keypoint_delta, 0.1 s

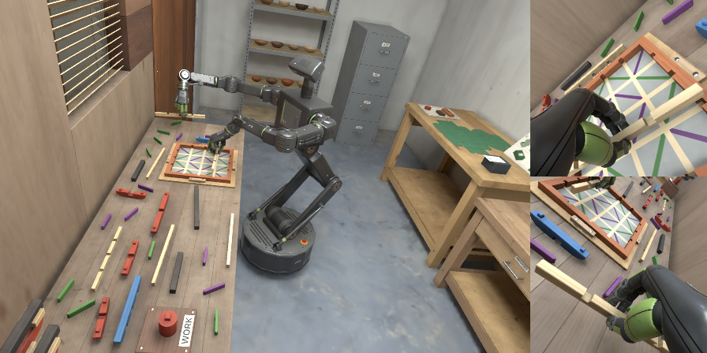R -361 874 1912, 1 100 0, 9 0 -100, 8, tips 15 35 125, 24 57 125, 6 57 126, -10 43 56, -22 41 51. L -125 905 1568, 0 100 -3, 100 0 2, 8, tips 15 -34 124, 24 -57 125, 6 -58 125, -10 -41 57, -22 -41 52. Base. Camera 984, 8 54 83, 99 -14 0

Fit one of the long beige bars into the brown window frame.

R500500499501499493499499509t500511497i498495498m500495498r500500500l501499501 L501503501492500501508500501t501491497i499504499m500504498r500500500l500500499 B500500500
